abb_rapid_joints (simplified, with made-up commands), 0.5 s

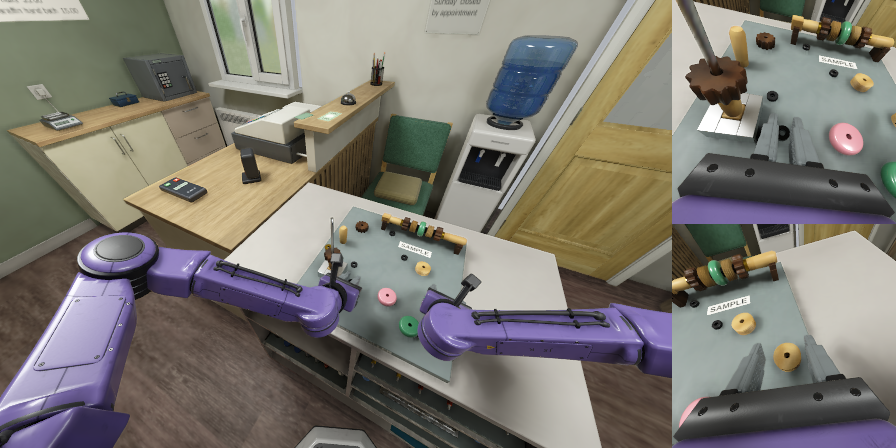R joints 103 58 54 140 -11 114 83, 455 -259 66, 69 -39 -61, -49 -87 0, 56. L joints 93 30 65 122 -2 73 77, 498 -16 55, 74 -34 -58, -41 -91 0, 20. Torso joints 745. Base. Camera 134 5 607, 73 5 -68, 6 -100 0
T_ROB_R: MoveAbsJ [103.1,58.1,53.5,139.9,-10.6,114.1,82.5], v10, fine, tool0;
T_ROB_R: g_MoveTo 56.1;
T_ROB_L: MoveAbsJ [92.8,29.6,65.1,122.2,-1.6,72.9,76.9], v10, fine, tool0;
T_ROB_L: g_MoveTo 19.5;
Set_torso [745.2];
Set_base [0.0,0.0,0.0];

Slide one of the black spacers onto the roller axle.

T_ROB_L: MoveAbsJ [107.7,39.3,74.4,127.6,26.4,63.6,61.0], v300, fine, tool0;
T_ROB_L: g_MoveTo 0.0;
